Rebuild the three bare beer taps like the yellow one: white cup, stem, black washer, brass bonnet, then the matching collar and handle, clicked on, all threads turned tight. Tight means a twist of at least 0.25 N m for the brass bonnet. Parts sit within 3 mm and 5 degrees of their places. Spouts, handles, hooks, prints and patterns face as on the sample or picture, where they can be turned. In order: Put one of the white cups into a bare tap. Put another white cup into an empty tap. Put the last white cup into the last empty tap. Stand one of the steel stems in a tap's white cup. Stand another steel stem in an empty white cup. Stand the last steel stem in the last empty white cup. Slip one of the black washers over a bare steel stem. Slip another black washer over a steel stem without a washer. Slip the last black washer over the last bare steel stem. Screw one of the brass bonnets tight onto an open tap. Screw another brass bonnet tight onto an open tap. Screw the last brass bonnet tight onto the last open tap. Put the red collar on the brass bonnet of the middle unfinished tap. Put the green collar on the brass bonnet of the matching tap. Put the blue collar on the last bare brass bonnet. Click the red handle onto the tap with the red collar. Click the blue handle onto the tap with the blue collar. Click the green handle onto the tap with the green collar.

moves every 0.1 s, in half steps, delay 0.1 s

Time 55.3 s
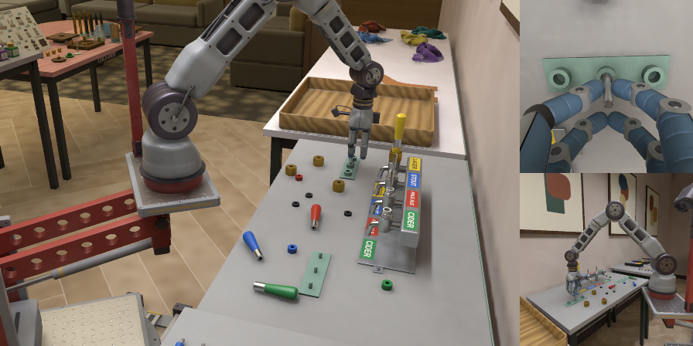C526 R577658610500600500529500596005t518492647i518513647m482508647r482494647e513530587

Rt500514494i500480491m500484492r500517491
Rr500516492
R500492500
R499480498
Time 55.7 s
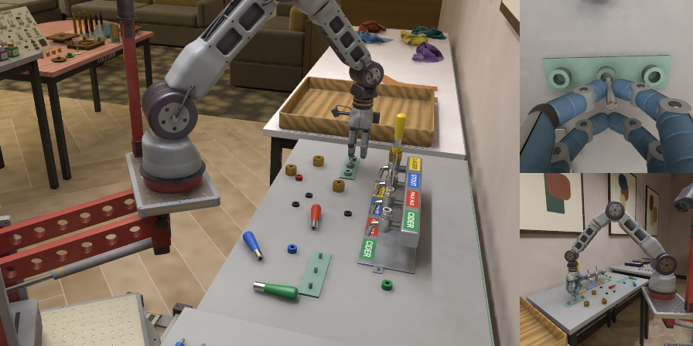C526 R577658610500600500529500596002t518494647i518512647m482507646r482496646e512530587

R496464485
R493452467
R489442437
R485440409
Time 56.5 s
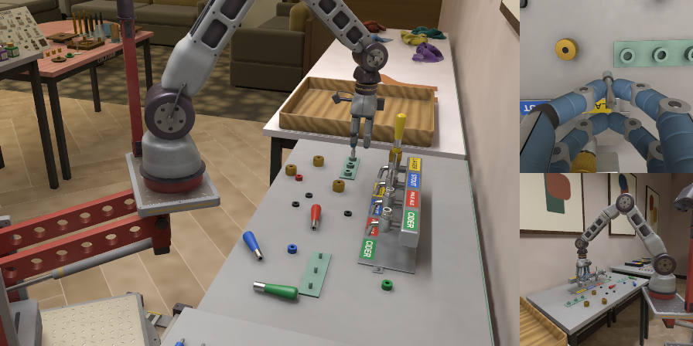C526 R573637581500600500529500596002t518494647i518512647m482507646r482496646e497516568

R485460378
R487462377
R489464375
R493468374
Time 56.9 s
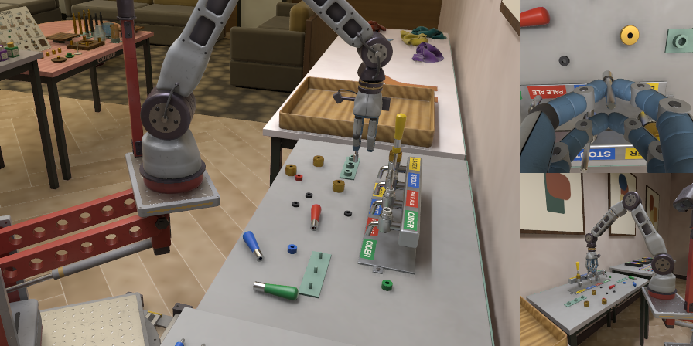C526 R570628554500600501529499596002t518494647i518512647m482507646r482496646e491512558

R495474375
R497476374
R505482372
R511490373
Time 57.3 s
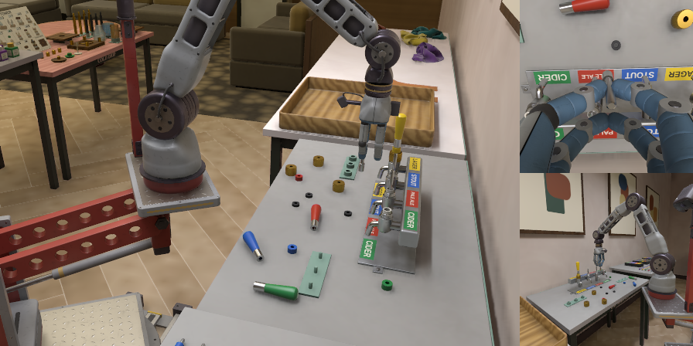C526 R569622527500600501529499596002t518494647i518512647m482507646r482496646e490513547

R523502380
R533512392
R539524423
R536526457
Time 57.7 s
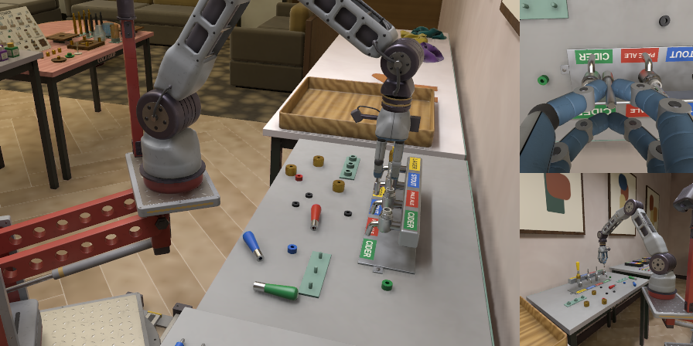C526 R574624502500600501529499596002t518494647i518512647m482507646r482496646e499520536

R522518484
R507506496
hold
hold
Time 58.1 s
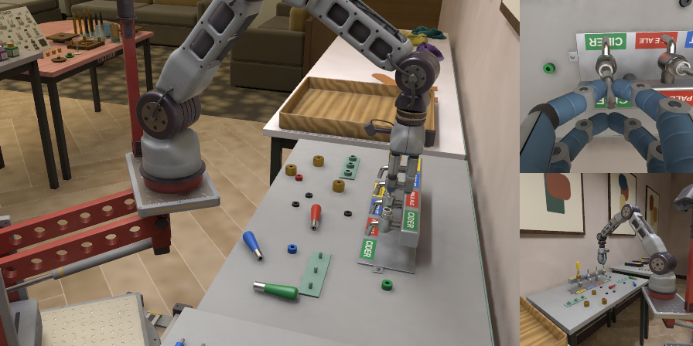C526 R579627498500600500529500596002t518494647i518512647m482507646r482496646e502523534

hold
hold
R504506499502500501500
R507512496504500501500
R505516496
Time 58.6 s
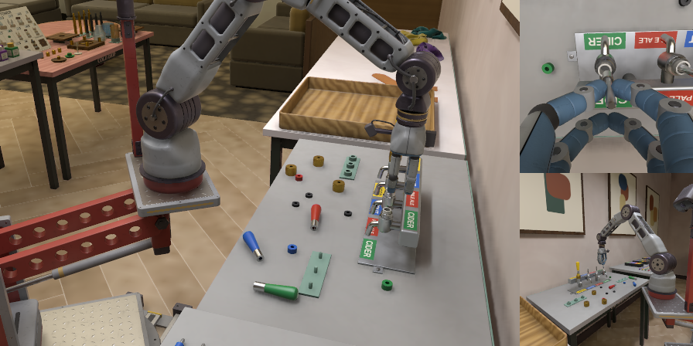C526 R579628498499600502529498596002t518494647i518512647m482507646r482496646e503524533

R500516500
R500524500
R500530500
R500530500i500486493
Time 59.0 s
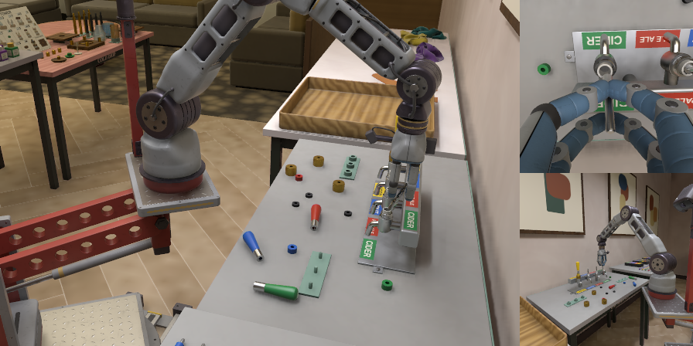C526 R580632498500600502529498596000t518498645i518507645m482506646r482497645e504525533

R500516500r500514493
hold
hold
hold
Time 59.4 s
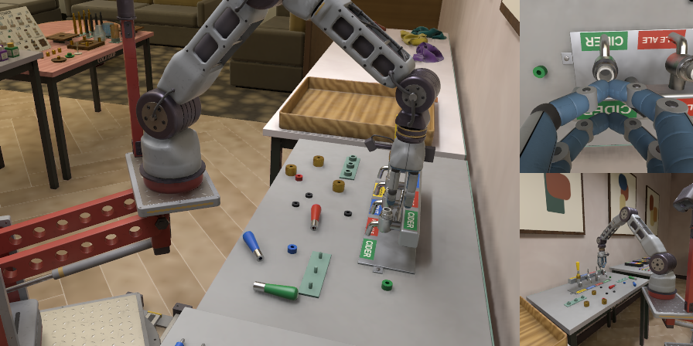C526 R579635498500600502529498596000t518497646i518508645m482507646r482496646e505526532

R500500500
Rt500507496i500488495m500488494r500512494
Rt500501499i500498499m500497498r500502498
Rt500500499m500498498
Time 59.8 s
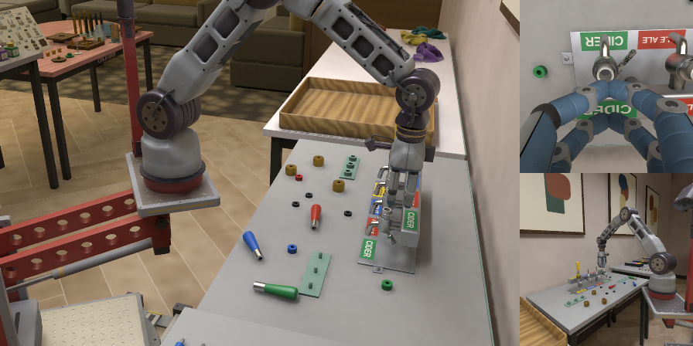C526 R579635498500600502529498596000t518496646i518508646m482508646r482496646e505526532

Ri500498499
Ri500498499r500503499
Rm500497499
hold
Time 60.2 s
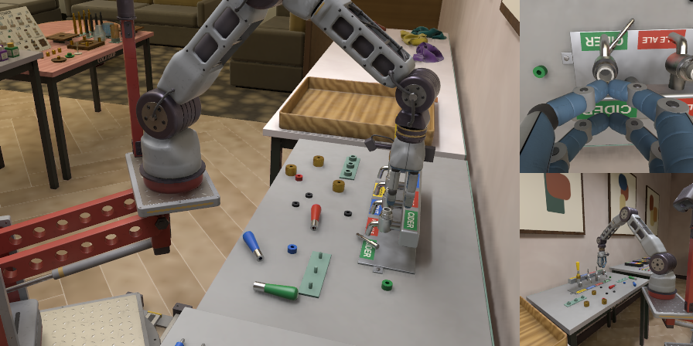C526 R579635498500600502529498596000t518495645i518509646m482508646r482495645e505526532

hold
Ri500497499
hold
hold
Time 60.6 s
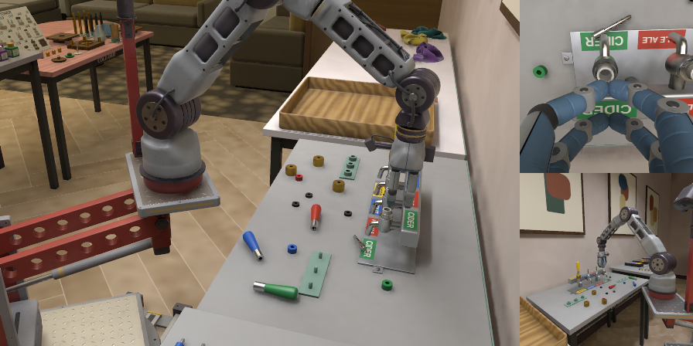C526 R580635498500600502529498596000t518495645i518509646m482509646r482495646e505526532

hold
hold
Rt500502500
hold
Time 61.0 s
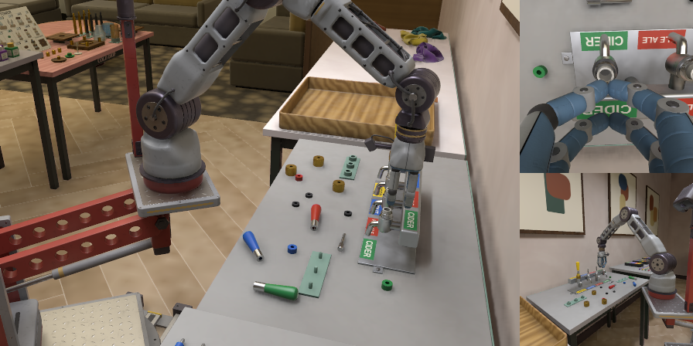C526 R579635498500600502529498596000t518495646i518509646m482509646r482495646e505526532

Rm500496499
hold
Rt500502499
hold
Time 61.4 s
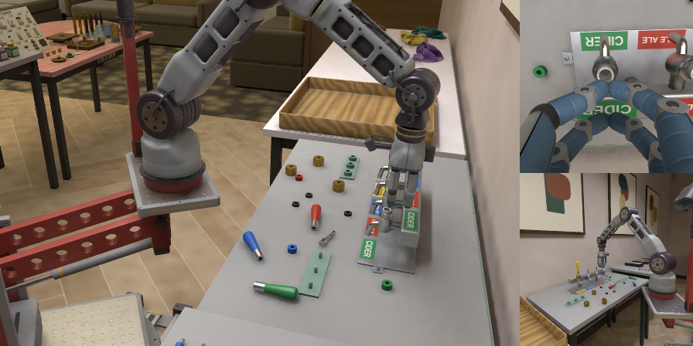C526 R580635498500600502529498596000t518496646i518509646m482508646r482495646e505526532

Rt500503499
hold
hold
Rt500502499
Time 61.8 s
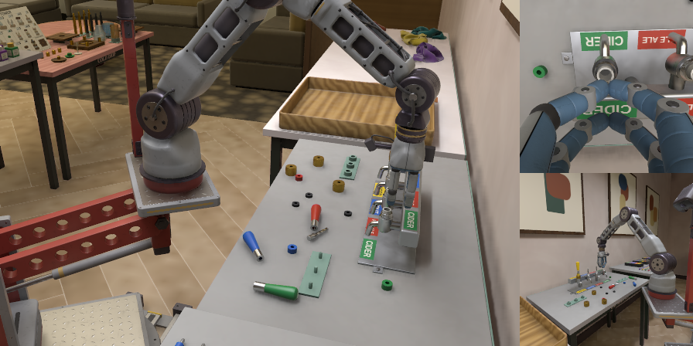C526 R579635498500600502529498596000t518496646i518509646m482508646r482495646e505526532

hold
hold
hold
R478490510t500501499i500498499m500498499r500502499
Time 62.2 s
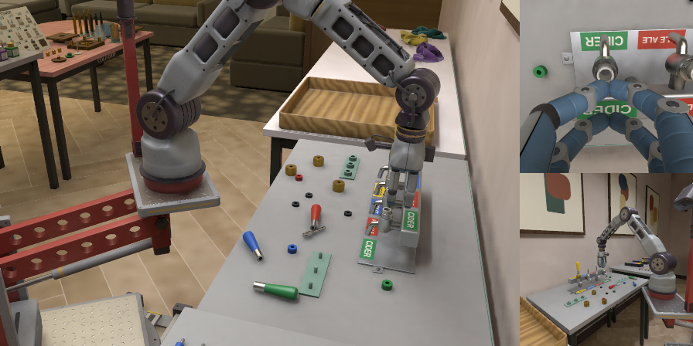C526 R579635498500600502529498596000t518496646i518509646m482508646r482495646e505526532

R456482520500506500500t500491500i500506500m500506500r500492500
R440492531500532500500t500479501i500517501m500518501r500479501
R434512539501560502500t500475501i500522501m500523501r500474501
R436520538501574502500
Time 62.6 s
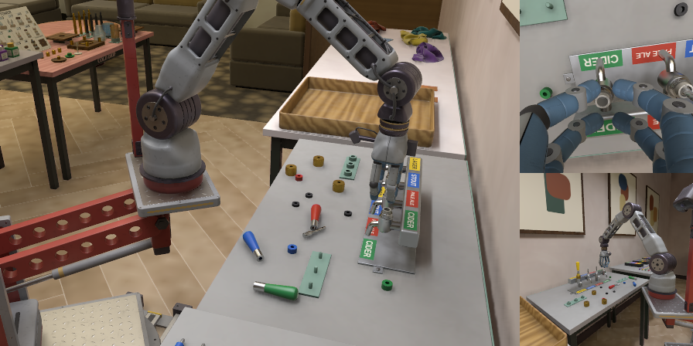C526 R568634504500600502550498586027t518478647i518522647m482522647r482480647e497519537

R441526535501580502500t500491500
R445530536501580502500i500503500m500503500r500496500
R445532536500580500500i500501500
R447534535500580500500
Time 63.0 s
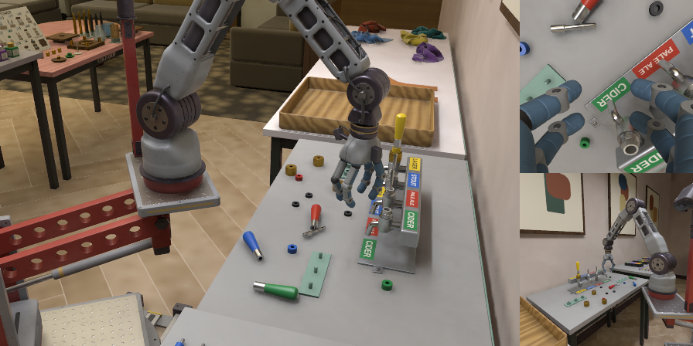C526 R555641512500600502591499542046t518469647i518531647m482531647r482469647e491515540

R447534535501580502500
R449536533499580502500
R449536533498576501500
R455534531500558500500
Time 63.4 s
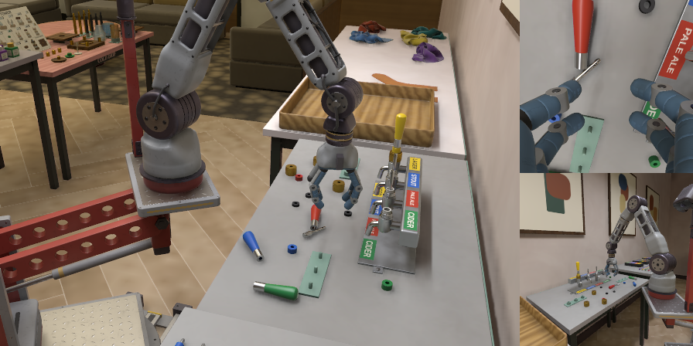C526 R545648518500600500600500491046t518469647i518531647m482531647r482469647e488513542

R461530525500536500500
R477518515500516500500
hold
hold
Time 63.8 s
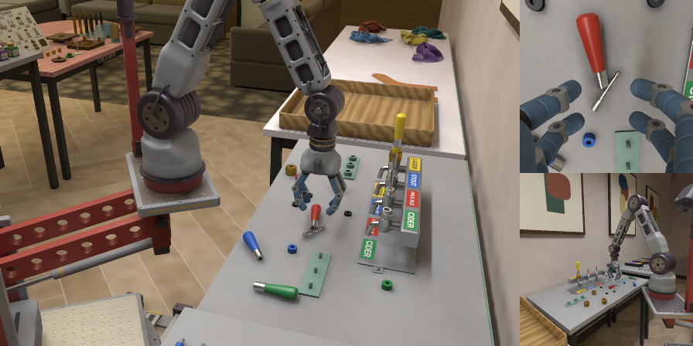C526 R538653523501600500595500468046t518469647i518531647m482531647r482469647e487512544

hold
R486512485501506502500t500504500i500496500m500496500r500504500
R471522469501516502500t500506500i500495500m500494500r500505500
R468524465500542500500i500495500r500505500
R473522470499566498500t500506500i500495500m500494500r500505500
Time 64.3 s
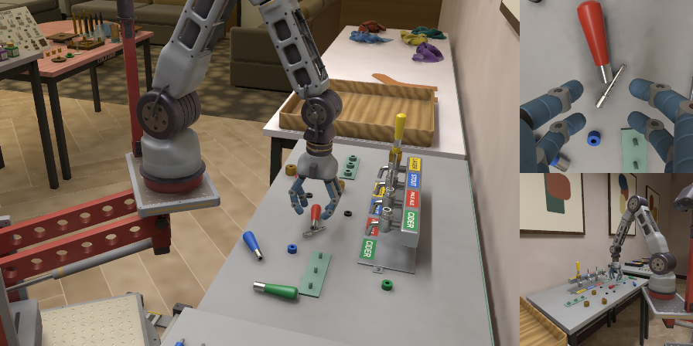C526 R535655519499600500593501463040t518472647i518528647m482528647r482471647e488513541

R477524475500570500500t500502499i500498499m500497499r500502499
R480522479500558500500t500505498i500493498m500492497r500508498
R489514489500534500500t500501500i500499500m500498500r500502500
R495504495t500501500i500498500m500498500r500502500
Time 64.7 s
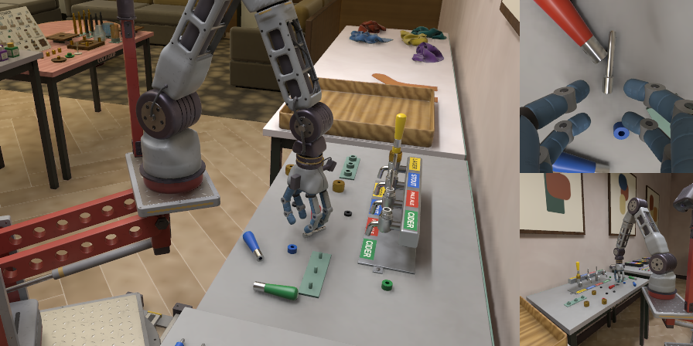C526 R530660514500600500566500425030t518477646i518524646m482522646r482476646e489515536

Rt500505499i500493498m500493498r500506498
Rt500500501i500499500m500501500r500500501
R501502502t500500501m500500501r500500501
R501516502t500498501r500498501
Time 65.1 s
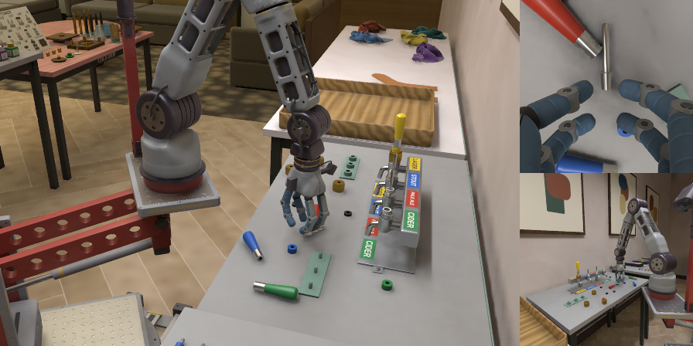C526 R529661513500600500562500421021t518481646i518519645m482517645r482481645e489515536

R500530500t500504499i500496500m500495499r500505499
R502534499t500501500i500500501m500499500r500501500
R500530500t500502499i500499500m500497499r500502499
R500518500t500499501i500501501m500502501r500499501
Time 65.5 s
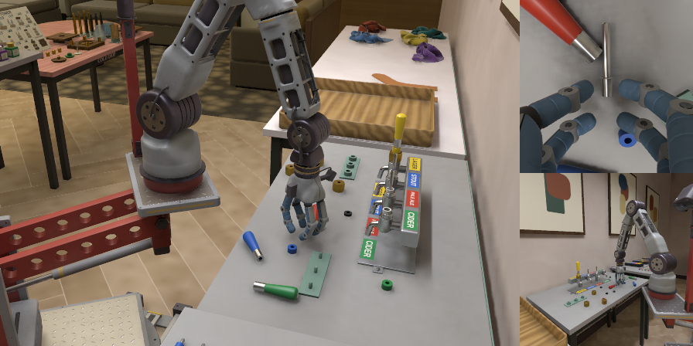C526 R529666513500600500562500421022t518481646i518519646m482517646r482482646e494519533

Rt500499500
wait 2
Rt500502500i500498500m500498500r500502500
Rt500504500i500494500m500495500r500506500
Rt500504500
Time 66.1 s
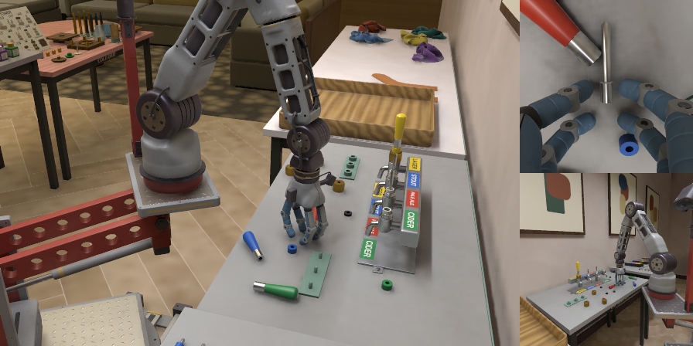C526 R529668513500600500562500421020t518482646i518518647m482517647r482482647e495519533

Rt500504500i500494500m500495500r500506500
Rt500504500i500494500m500495500r500506500
Rt500504500m500495500
Rt500504500
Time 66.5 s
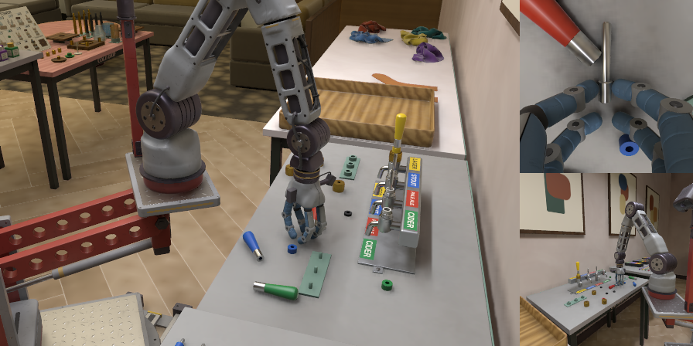C526 R529668513500600500562500421010t518486647i518512647m482511647r482489647e495519533

Rt500502499i500495498m500497498r500504498
Rt500505497i500490495m500493496r500508496
hold
Rt500506498i500490496m500494498r500506498
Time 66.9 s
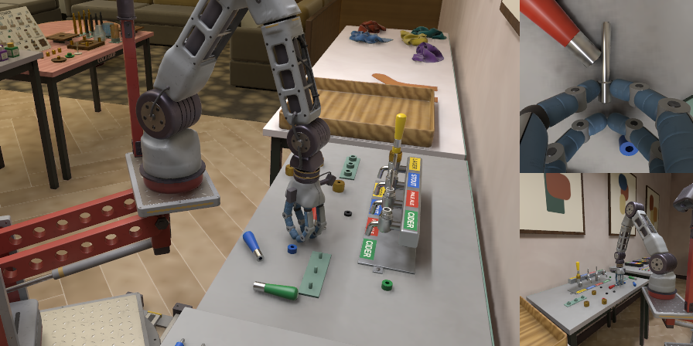C526 R529668513500600500562500421007t518487646i518510646m482507644r482494645e495519533

Ri500492497
hold
Rt500506498
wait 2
R503500495498504501500
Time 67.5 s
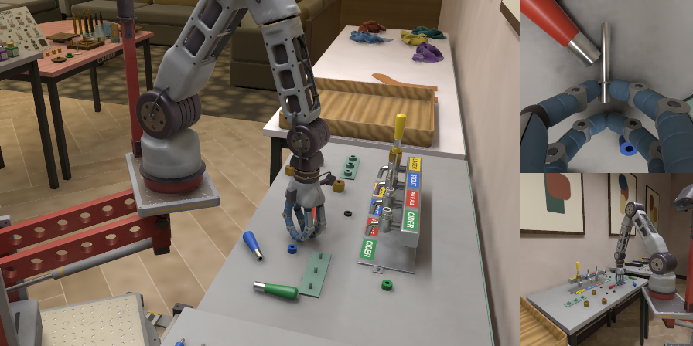C526 R529668513500600500562500421007t518488646i518510646m482507645r482494645e495519533

R503500489498508501500
R505500482500512500500
R508500475500514500500
R509500473500516500500
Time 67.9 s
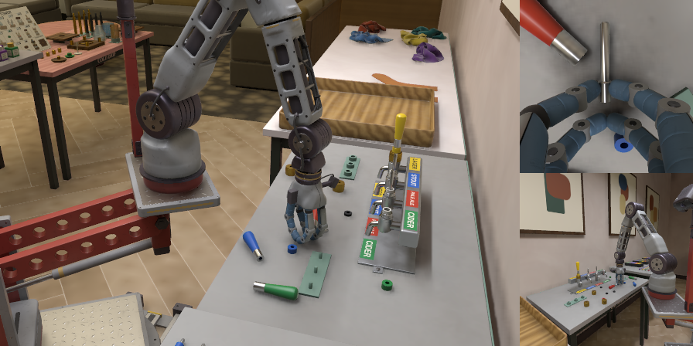C526 R530668509500600500555500417007t518488646i518510646m482507645r482494645e495520531

R506500478500514500500
R505500486500508500500
hold
hold
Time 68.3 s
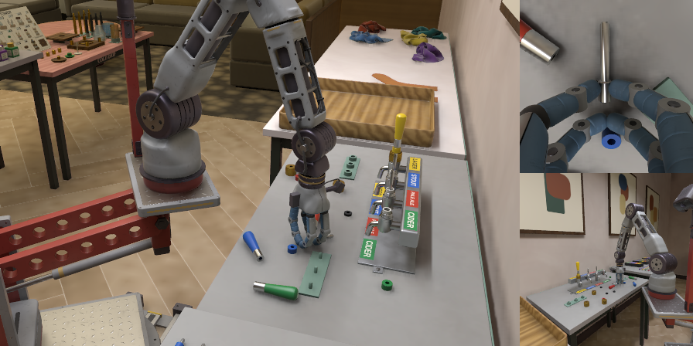C526 R531668506500600500549500413006t518488646i518510646m482507645r482494645e495520529

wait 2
Rt500505498i500494498m500497498r500504498
Rt500502500i500498500m500499500r500501500
Rt500499500i500501500m500501500r500499500
hold
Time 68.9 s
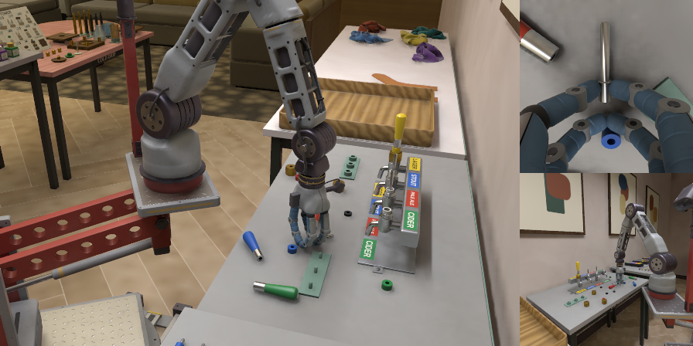C526 R531668506500600500549500413008t518487647i518511647m482507645r482494646e495520529

Rt500499500m500501500r500499500
Rt500499500i500501500m500501500r500499500
Rt500497500i500503500m500503500r500497500
Rt500492500i500508500m500509501r500491501
